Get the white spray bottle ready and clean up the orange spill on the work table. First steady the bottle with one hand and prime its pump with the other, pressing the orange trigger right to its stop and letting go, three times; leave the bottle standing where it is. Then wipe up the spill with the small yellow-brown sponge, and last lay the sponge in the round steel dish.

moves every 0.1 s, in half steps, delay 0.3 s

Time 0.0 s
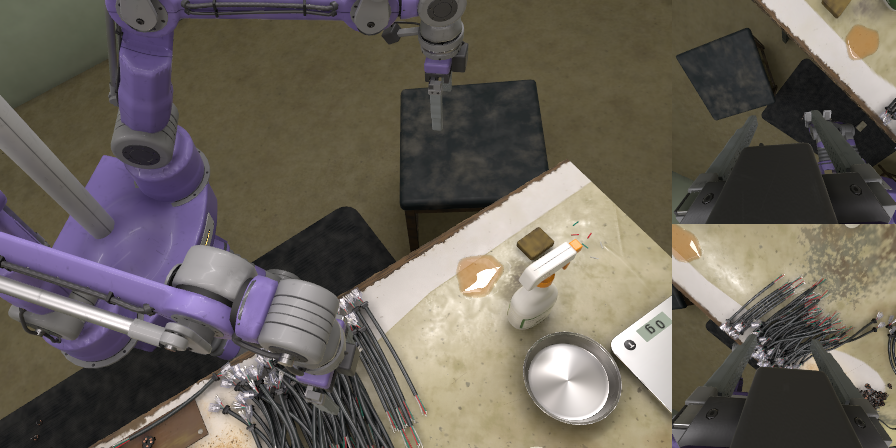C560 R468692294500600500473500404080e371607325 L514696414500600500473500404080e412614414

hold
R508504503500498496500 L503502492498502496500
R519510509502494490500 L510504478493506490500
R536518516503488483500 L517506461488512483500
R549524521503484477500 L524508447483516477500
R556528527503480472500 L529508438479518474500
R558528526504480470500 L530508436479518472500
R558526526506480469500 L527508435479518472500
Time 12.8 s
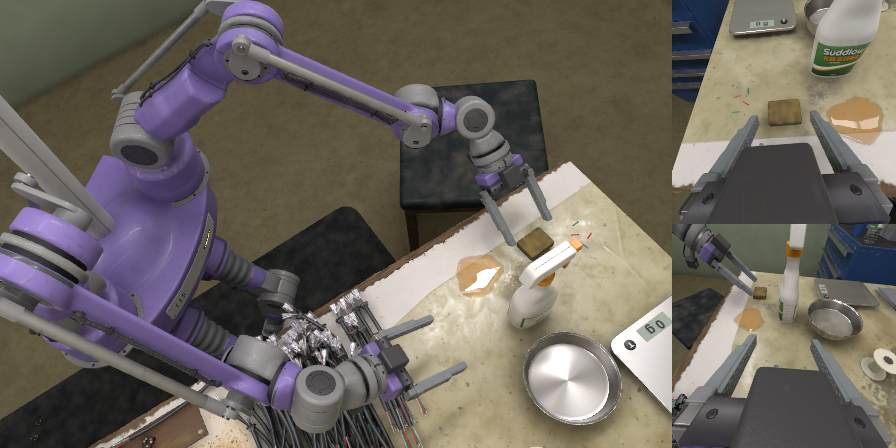C560 R507721314575550543550500413080e396621313 L551740369539571441416500445076e441641411

L506510493
hold
hold
L500500500500500500476
hold
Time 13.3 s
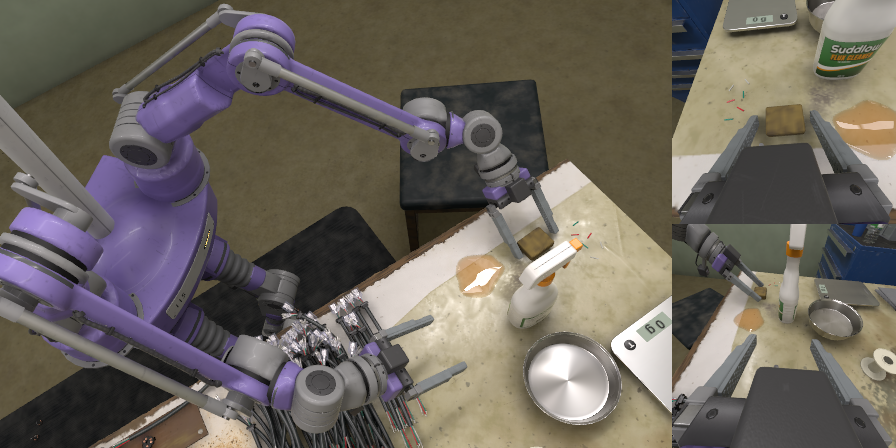C560 R507721314575550543550500413080e396621313 L554745366539571441416500445076e445646409

hold
hold
hold
L498500501500500500497
hold
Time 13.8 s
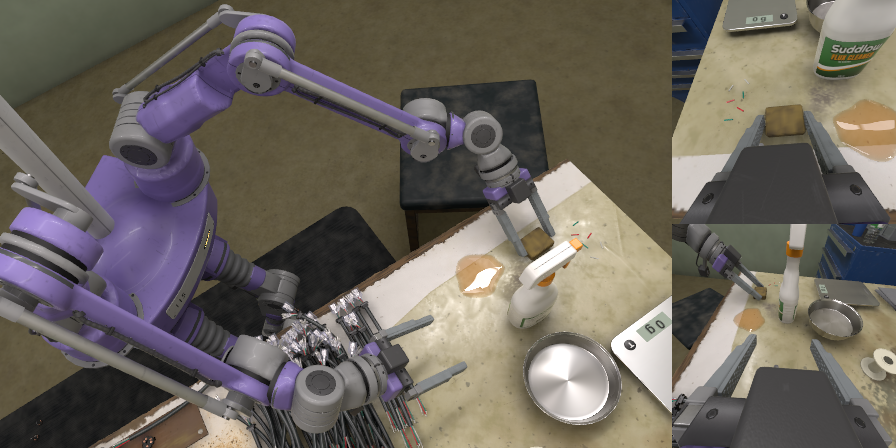C560 R507721314575550543550500413080e396621313 L554745365539571441416500445052e445646409

L500500500
hold
L498492501
L496482500
L493476499500500500503
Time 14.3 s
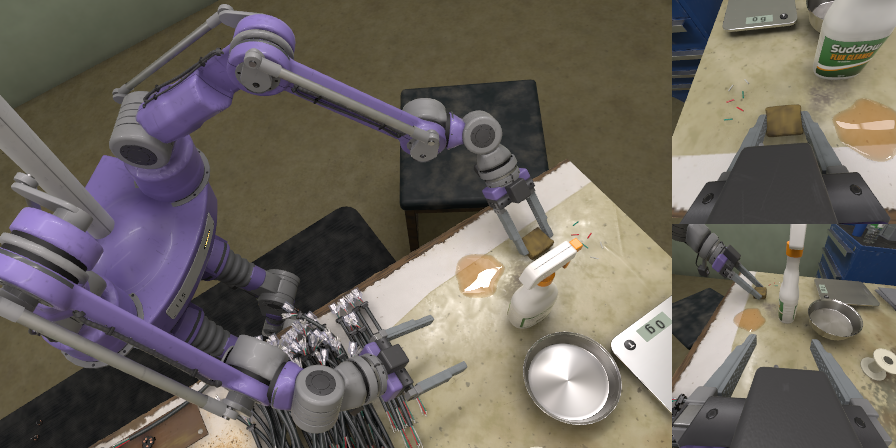C560 R507721314575550543550500413080e396621313 L554745366539571441416500445049e445646409

L493474499
L495482498
L497492499500500500497
hold
hold
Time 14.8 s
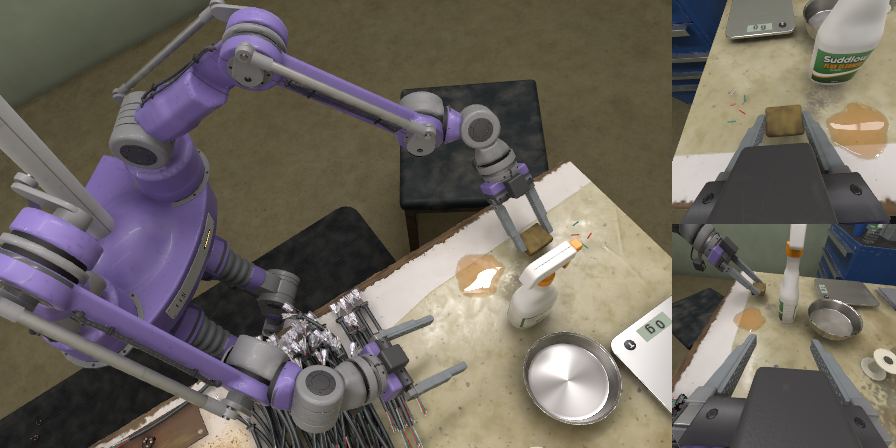C560 R507721314575550543550500413080e396621313 L552740365539571441416500445053e443642409

hold
hold
L479502497500504500500
L455504494500508500500
L427506490500512500500
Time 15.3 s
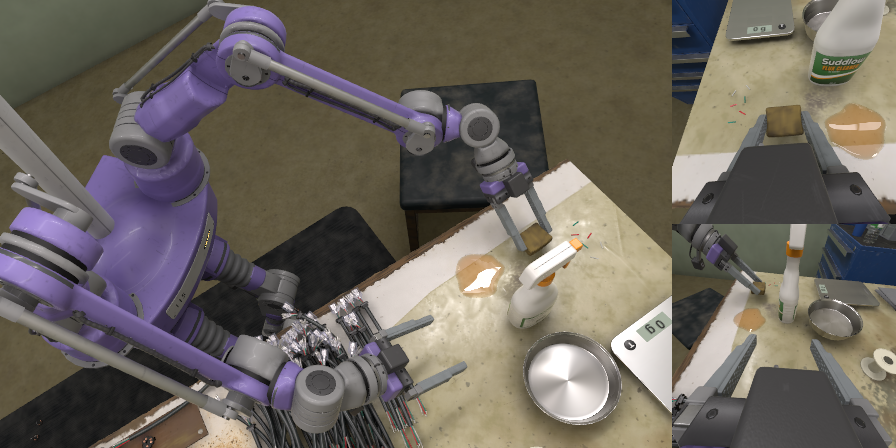C560 R507721314575550543550500413080e396621313 L552739365539571441416500445050e442642409

L410508486500514500500
L419516487501512502500
L441522492501508502500
L467522495
L482516495500502500500
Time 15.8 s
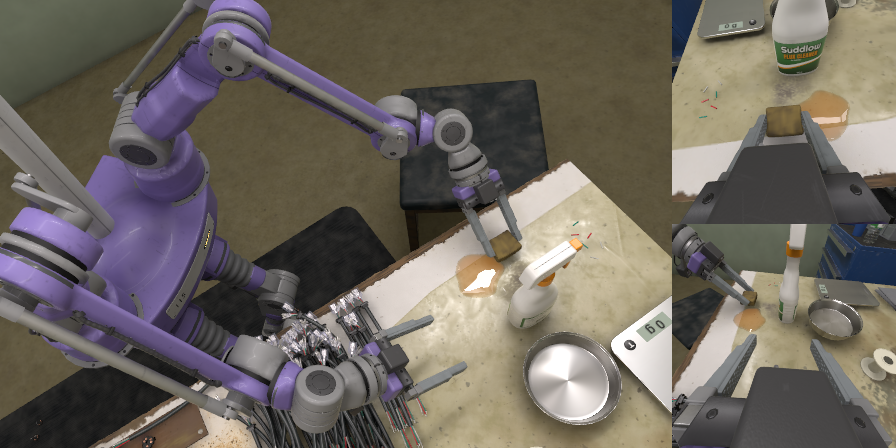C560 R507721314575550543550500413080e396621313 L536741363534571438412500453050e438636408

L480508489
L467504485
L460500481
L460500481
L461500478
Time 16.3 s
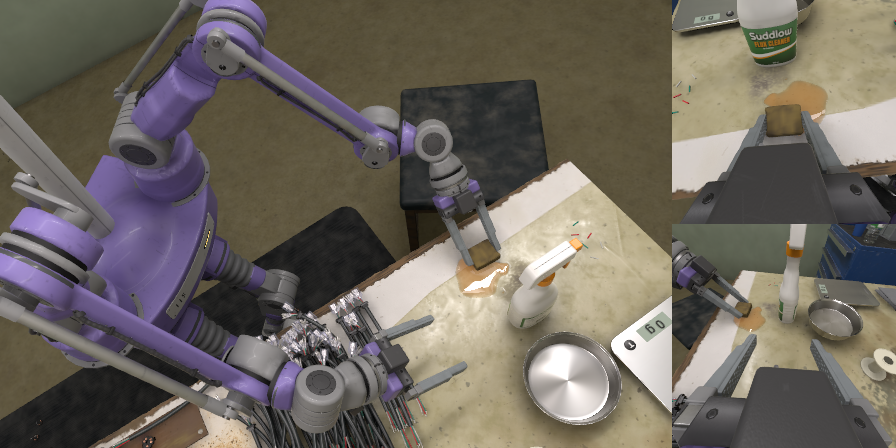C560 R507721314575550543550500413080e396621313 L527745361532571437411500455050e436634408

L463500477
L479500474
L497502469
L508502465
L513500470
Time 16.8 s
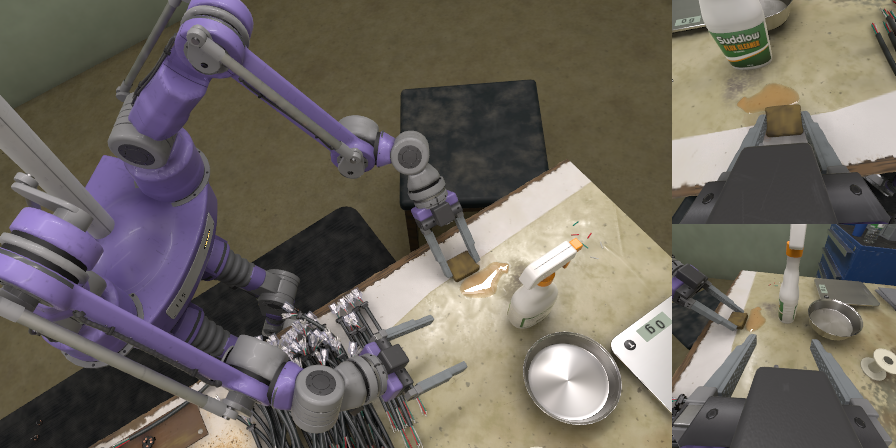C560 R507721314575550543550500413080e396621313 L517745356532571437411500455050e432630405

L524500489
L538500511
L547500525
L547502525
L548502524
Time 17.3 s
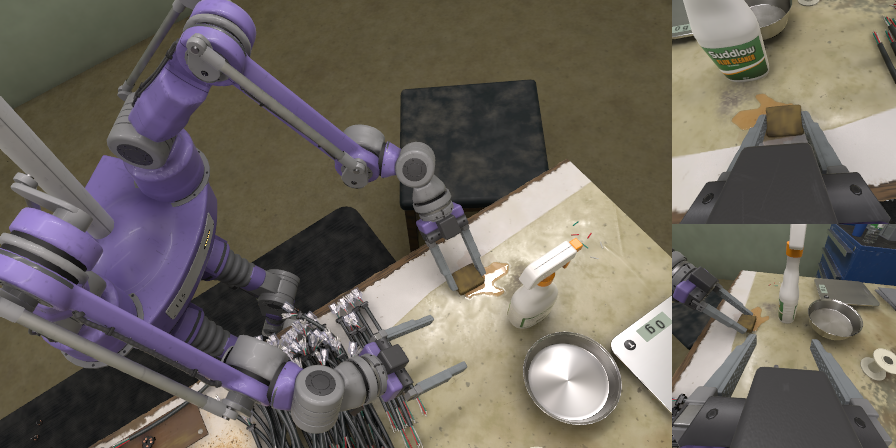C560 R507721314575550543550500413080e396621313 L521745350532571437411500455050e433631403

L545500521
L531500506
L517500490
L511500480
L510500478
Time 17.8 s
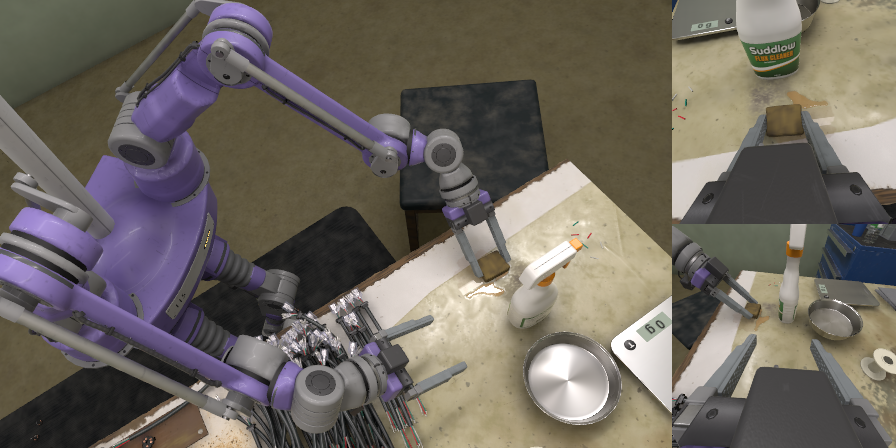C560 R507721314575550543550500413080e396621313 L533745355531571437411500455050e438636405

L510502478
L505500478
L487500477
L465500476
L454500477
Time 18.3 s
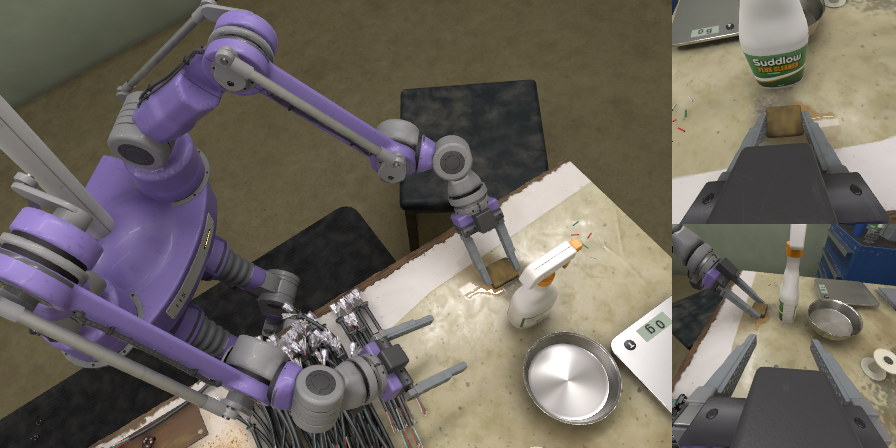C560 R507721314575550543550500413080e396621313 L536745351532571437411500455050e439639403

L454500477
L454500477
L457500478
L472494487
L491486495
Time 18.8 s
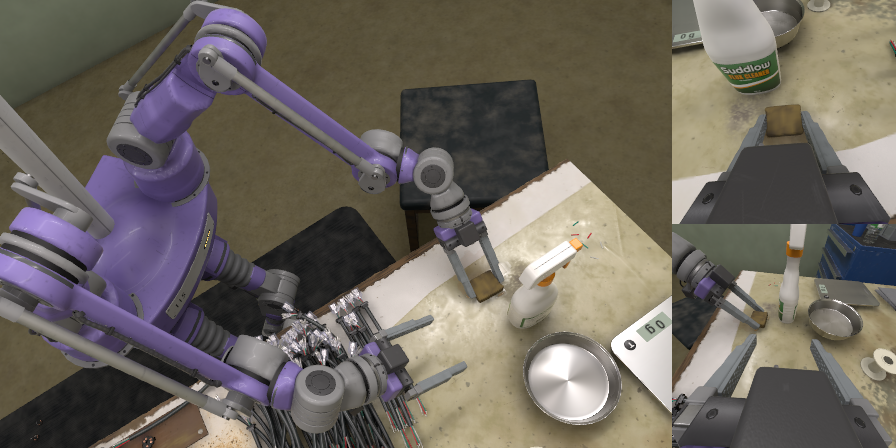C560 R507721314575550543550500413080e396621313 L526745344532571437411500455050e436635401

L500476500
L500470500
L500474500
L500482500
hold
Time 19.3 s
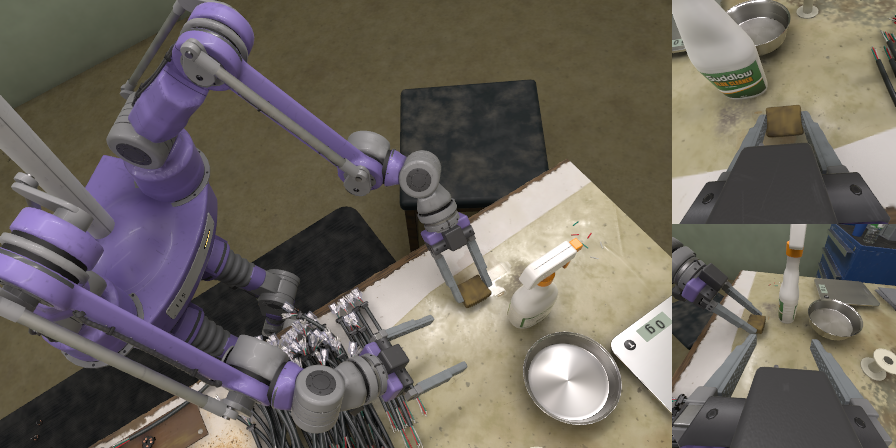C560 R507721314575550543550500413080e396621313 L522741342532571437411500455050e432631400

hold
L500500500
hold
L499498498498500501500
L497494488496496506500
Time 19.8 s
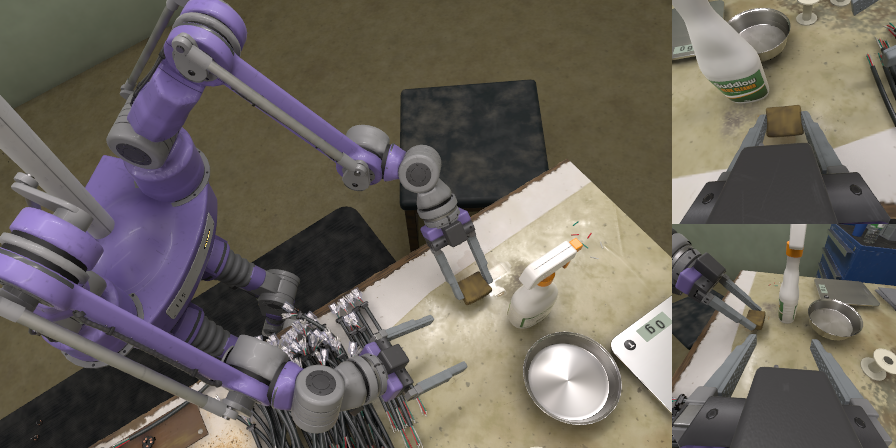C560 R507721314575550543550500413080e396621313 L522738342532571437411500455050e430629401

L495486476495492513500
L492476459492486521500
L493468451491480528500
L496462444494476529500
L503458444496474526500
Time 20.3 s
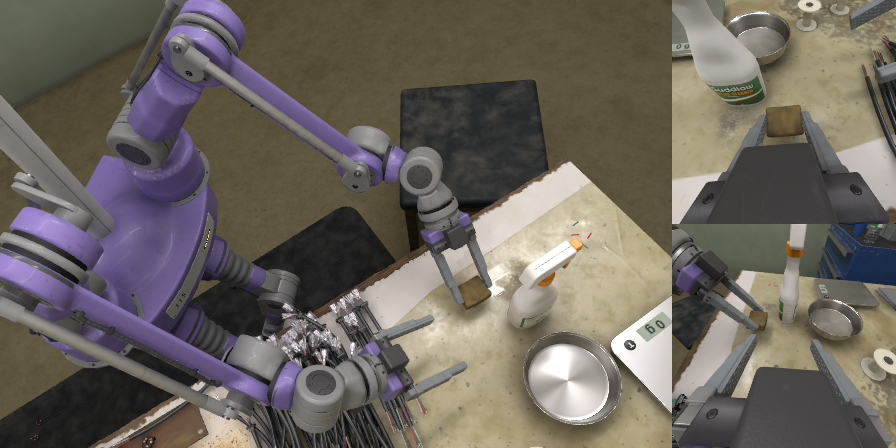C560 R507721314575550543550500413080e396621313 L521736339530571437413493451050e429628400

L515458441506470517500
L525458440514468507500
L534464436520472495500
L542474432525476486500
L551486424524478480500
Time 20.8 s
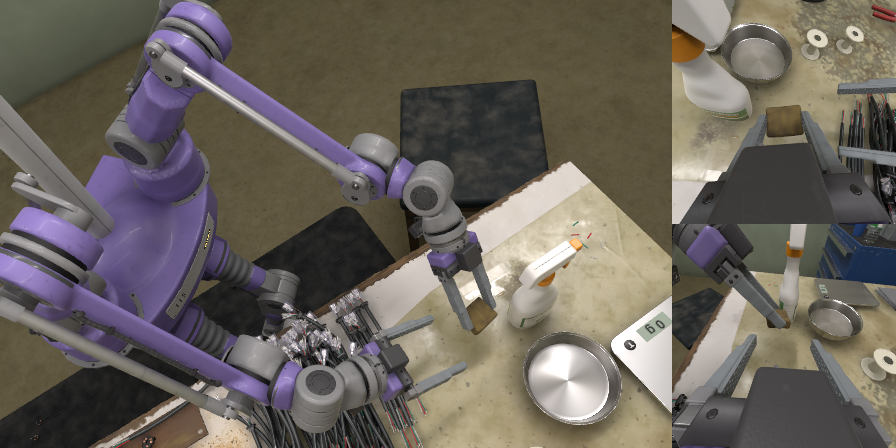C560 R507721314575550543550500413080e396621313 L522726324529577443431476432050e425626396

L557496419522480477500
L570512422516484477500
L580526435508488479500
L587540464498492486500
L585546489490494492500
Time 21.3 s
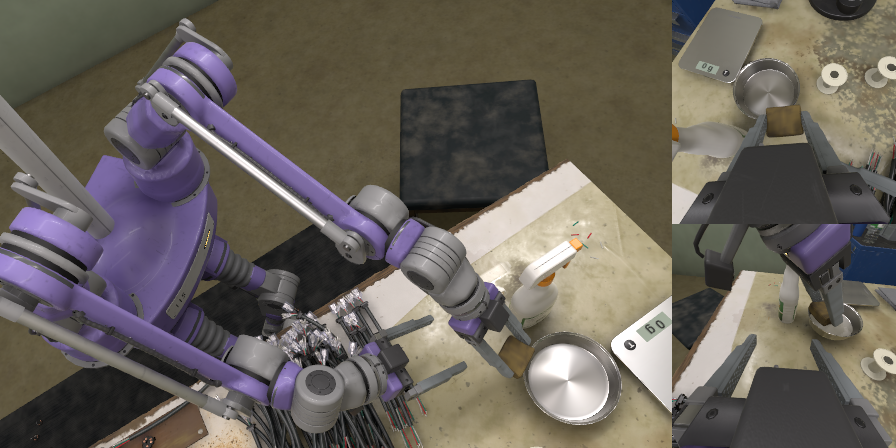C560 R507721314575550543550500413080e396621313 L535721304549581468445500417050e425632383

L567538507488498497500
L542526509490500498500
L519512507
hold
hold
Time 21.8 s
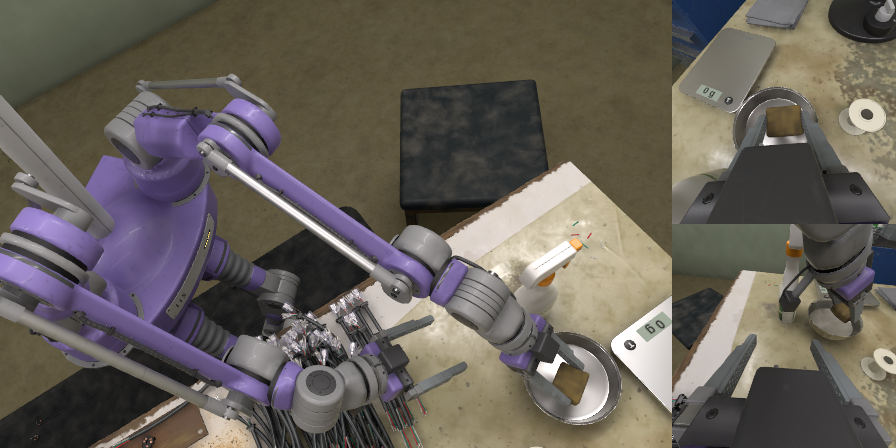C560 R507721314575550543550500413080e396621313 L555731297558575467450501414050e436653374

hold
L501512502
L501524502
L499534503
L498538501498500501500
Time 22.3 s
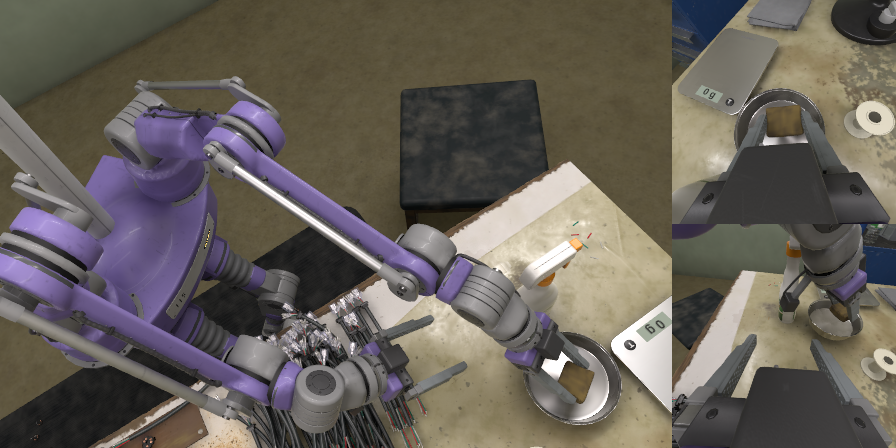C560 R507721314575550543550500413080e396621313 L556732298558574466450501414050e438655375

L498532501
L498520501
L500508500
L500502500
hold
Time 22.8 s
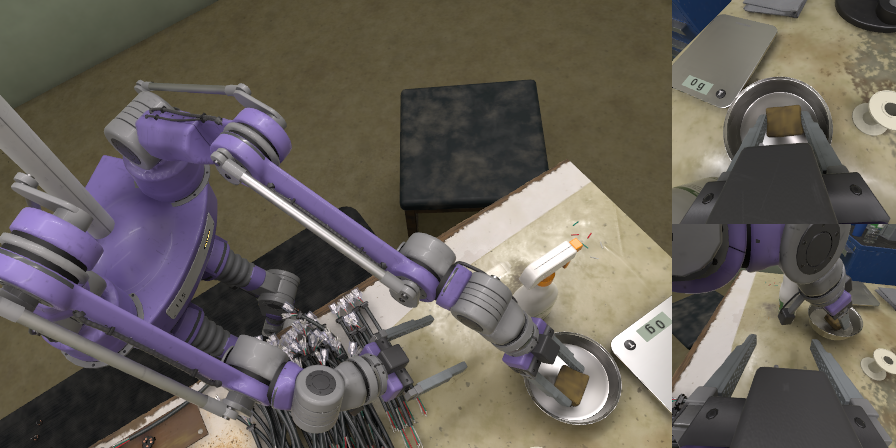C560 R507721314575550543550500413080e396621313 L556740298558574466450500414050e439659374

hold
L500500500500500500515
hold
hold
hold
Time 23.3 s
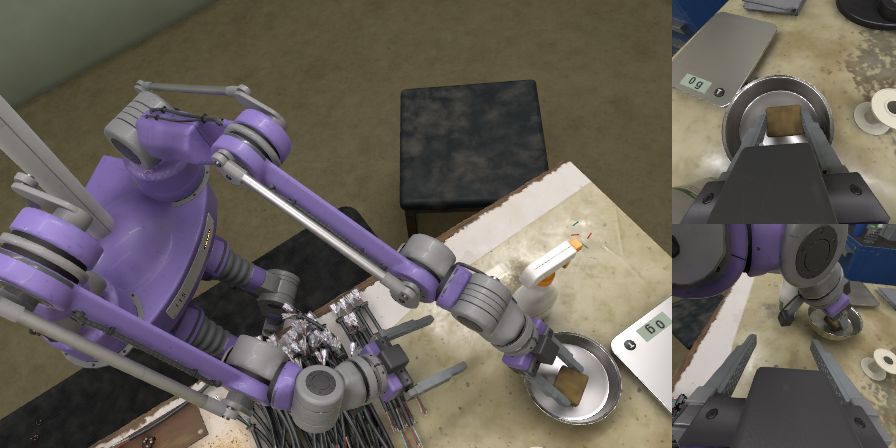C560 R507721314575550543550500413080e396621313 L556741298558574466450500414050e439659374

hold
hold
L500492500
L500476500
L491460495502500499503
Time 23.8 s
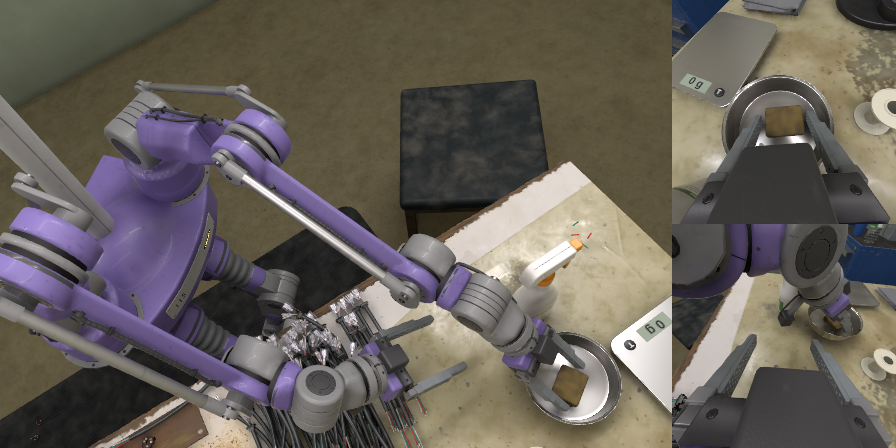C560 R507721314575550543550500413080e396621313 L556741298558574466450500414065e439659374

L473448490504502498500
L454438490505502497508
L439428497
L436422501498500501506
L444418504496500502500
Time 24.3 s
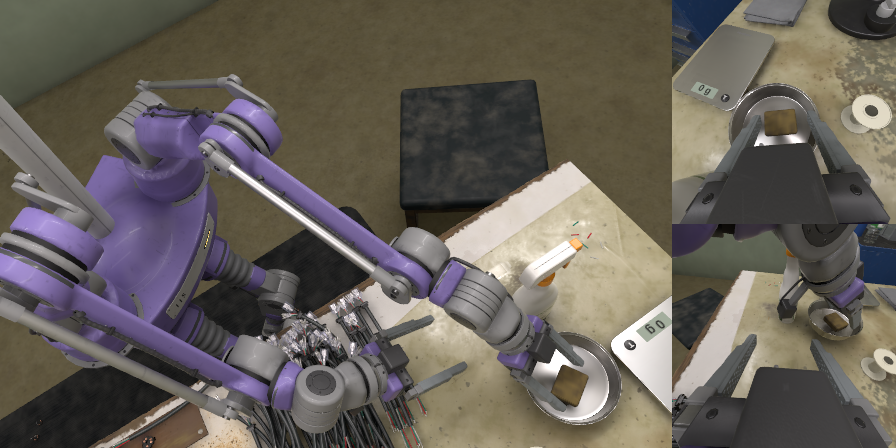C560 R507721314575550543550500413080e396621313 L552732297558574467449502414073e437654374

L457428502496498502500
L470450501
L483472501498500501500
hold
L501498502
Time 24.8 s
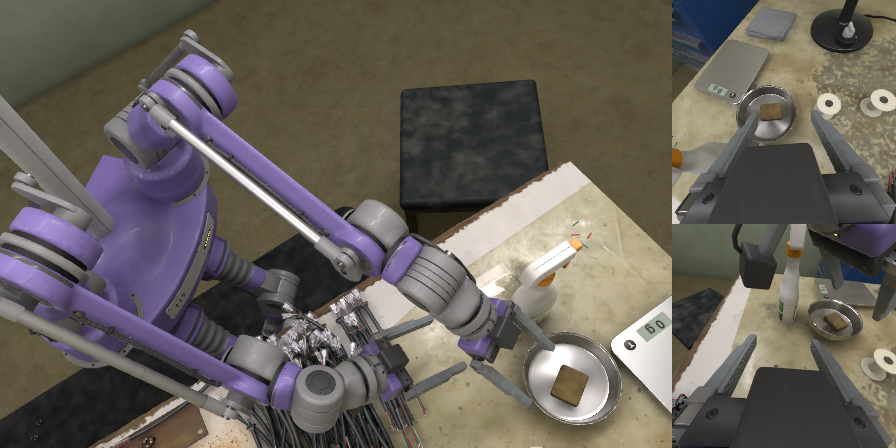C560 R507721314575550543550500413080e396621313 L538712297558574466450500414079e425634379

hold
hold
hold
hold
hold
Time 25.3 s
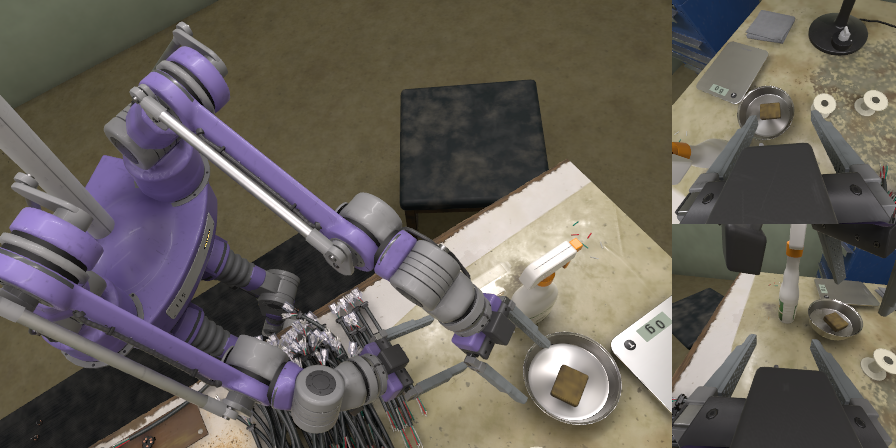C560 R507721314575550543550500413080e396621313 L537710298558574466449500414079e423632381

hold
hold
hold
hold
hold
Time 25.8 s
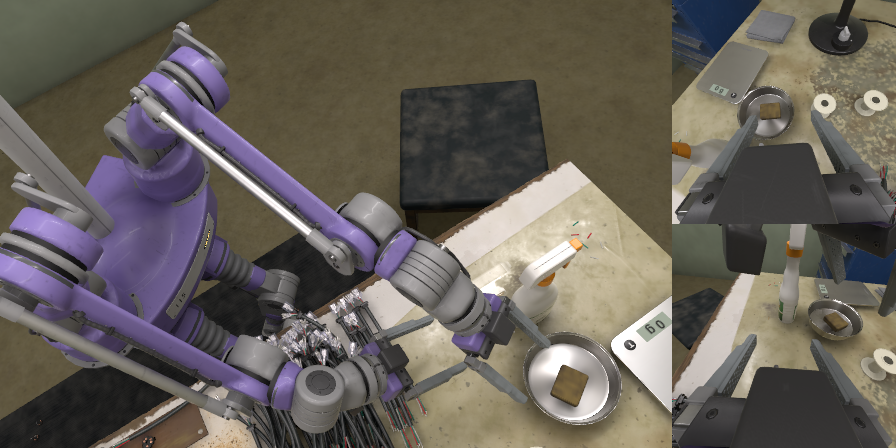C560 R507721314575550543550500413080e396621313 L537710298558574466449500414079e423632381

hold
hold
hold
hold
hold
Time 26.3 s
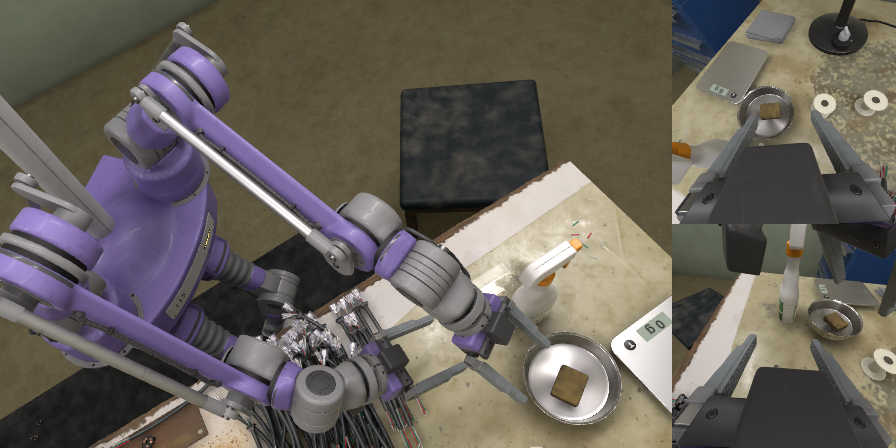C560 R507721314575550543550500413080e396621313 L537710298558574466449500414079e423632381

hold
hold
hold
hold
hold
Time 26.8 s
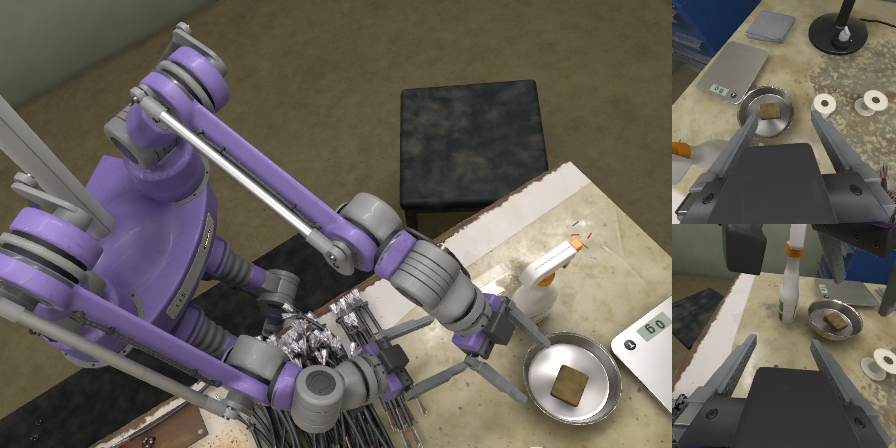C560 R507721314575550543550500413080e396621313 L537710298558574466449500414079e423632381

done
